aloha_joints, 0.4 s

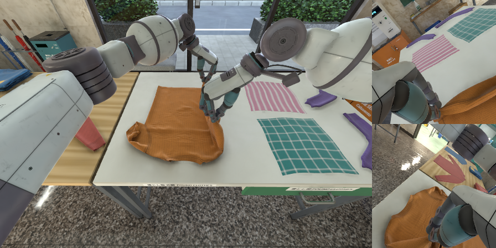R joints 119 57 -80 122 107 -62 -29, 583 -95 937, 1 1 -100, 0 100 1, 0, tips 20 52 154, 30 61 154, 6 65 155. L joints 118 9 -82 46 112 -70 -59, 921 -101 875, 0 -1 -100, 1 100 -1, 0, tips 21 -49 154, 30 -64 155, 6 -61 153. Torso joints 326. Base. Head 0 48. Camera 245 0 1274, 67 0 -74, 0 -100 0
[2.065, 0.156, -1.423, 0.800, 1.961, -1.225, -1.032, 0.00, 0.021, -0.049, 0.154, 0.030, -0.064, 0.155, 0.006, -0.061, 0.153, 2.072, 0.993, -1.398, 2.123, 1.871, -1.087, -0.505, 0.00, 0.020, 0.052, 0.154, 0.030, 0.061, 0.154, 0.006, 0.065, 0.155, 0.326, 0.000, 0.000, 0.000, 0.003, 0.838]

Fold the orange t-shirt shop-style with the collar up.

[2.059, 0.171, -1.418, 0.810, 1.959, -1.228, -1.038, 0.00, 0.026, -0.084, 0.138, 0.028, -0.040, 0.144, 0.007, -0.052, 0.149, 2.081, 0.948, -1.419, 2.124, 1.840, -1.067, -0.458, 0.00, 0.026, 0.086, 0.138, 0.028, 0.039, 0.144, 0.007, 0.053, 0.149, 0.328, 0.000, 0.000, 0.000, 0.003, 0.838]
